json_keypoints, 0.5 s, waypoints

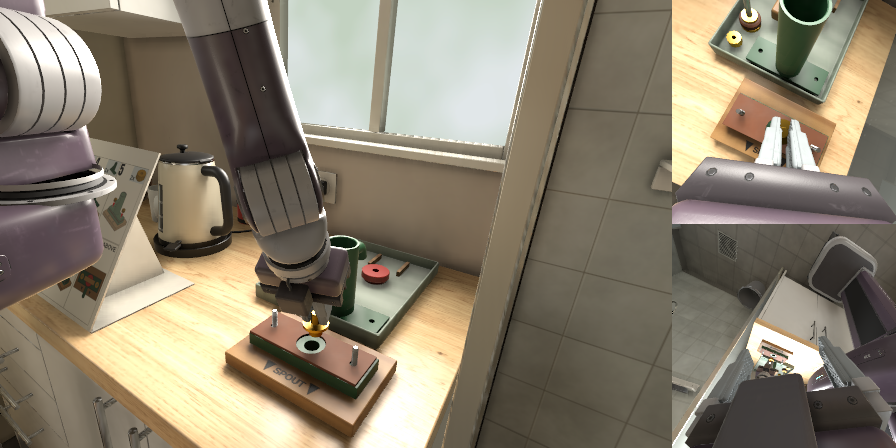R 341 -113 324, 3 43 -90, -80 -53 -28, 94. L 271 384 99, -13 49 -86, 96 28 1, 13. Base. Camera 493 44 375, -47 81 -35, 85 52 6
{"right": {"points": [337.8, -164.6, 431.7, 386.9, -82.4, 339.7, 295.7, -142.7, 307.7]}, "left": {"points": [286.7, 324.8, 202.1, 286.8, 388.3, 99.0, 255.4, 379.2, 98.5]}, "base": [0.0, 0.0, 0.000]}

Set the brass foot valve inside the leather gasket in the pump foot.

{"right": {"points": [338.9, -164.1, 431.6, 388.0, -82.0, 339.4, 296.7, -142.3, 307.5]}, "left": {"points": [283.1, 322.9, 196.5, 276.9, 384.3, 93.1, 257.6, 378.8, 92.9]}}
